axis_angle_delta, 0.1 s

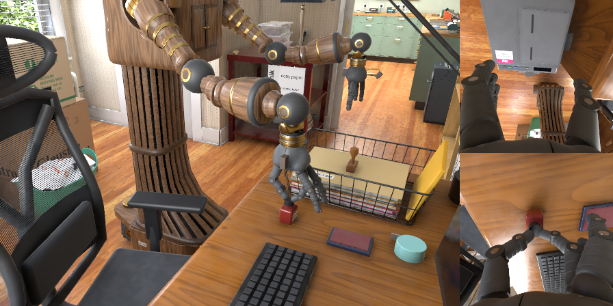R 675 -481 77, 4 -1 -100, 100 -4 4, 5, tips 0 -12 141, 23 85 142, 0 11 144, -23 82 143. L 695 239 140, 0 0 -100, 0 -100 0, 126, tips 0 76 145, 23 -74 147, 0 -74 147, -23 -74 147. Camera 906 -1274 572, -41 81 -42, 89 45 0

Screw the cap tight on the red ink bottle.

right position: -0.2 0.1 -2.1; rotation: 0.04 0.02 -1.00 25.0; gripper: 0.0; thumb: 0.0 0.6 -0.1; index: 0.0 -0.6 0.3; middle: 0.0 -1.5 -0.6; ring: 0.0 -0.2 0.1
left position: 0.4 -0.2 -0.2; rotation: 0.50 0.87 0.01 0.3
